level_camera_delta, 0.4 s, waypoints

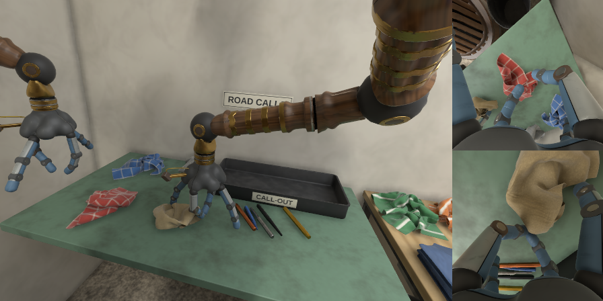R -48 450 597, 0 100 0, 42 0 91, 0, tips 0 -10 175, 115 0 177, 0 9 175, -116 0 177. L -488 327 618, 0 100 0, -100 0 8, 29, tips 0 25 179, 146 0 157, 0 -24 179, -146 0 157. Base. Camera 485, 2 36 93, 100 -6 0

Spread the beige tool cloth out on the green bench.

R495463497500500500500t500504498i500500500m500494496r500500500 L500500500500500500499t500500500i500500500m500500500r499500499 B500500500
